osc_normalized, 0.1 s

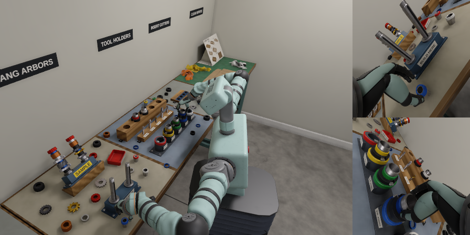R 357 -504 116, 0 1 -100, 97 24 0, 31, tips 13 16 105, 18 61 106, 3 59 106. L 438 329 71, 0 0 -100, -91 42 0, 43, tips 13 -11 105, 20 -67 105, 5 -67 105. Base. Camera 137 920 1002, 15 -82 -55, -97 -22 6

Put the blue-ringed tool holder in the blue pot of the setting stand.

[-0.001, 0.000, -0.022, 0.000, 0.000, 0.000, 0.60, 0.000, 0.000, 0.000, 0.000, 0.000, 0.000, 0.000, 0.000, 0.000, 0.000, 0.000, 0.000, 0.000, 0.000, 0.000, -0.08, 0.000, 0.000, 0.000, 0.000, 0.000, 0.000, 0.000, 0.000, 0.000, 0.000, 0.000, 0.000]
